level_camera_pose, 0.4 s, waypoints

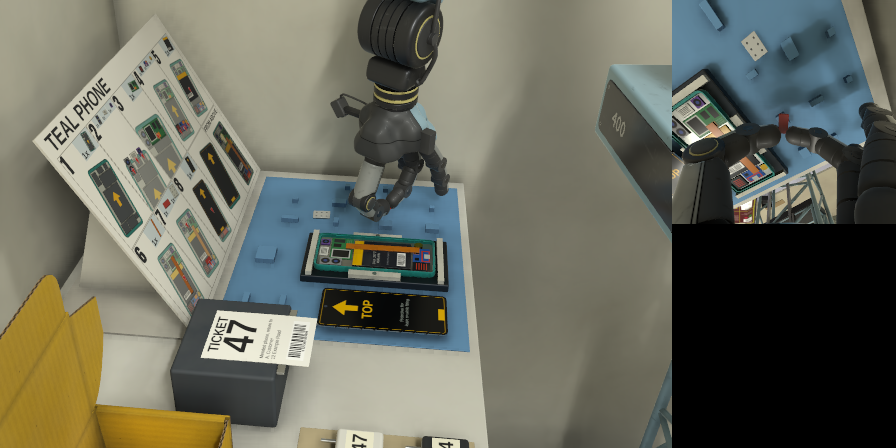R 86 581 920, 0 100 7, 64 -5 77, 5, tips 0 -16 158, 30 100 174, 0 12 161, -30 100 174. Camera 618, 1 55 83, 100 -2 0
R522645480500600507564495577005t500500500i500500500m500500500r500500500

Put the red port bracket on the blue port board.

R524645473504600506597495524000t500503498i500500499m500495497
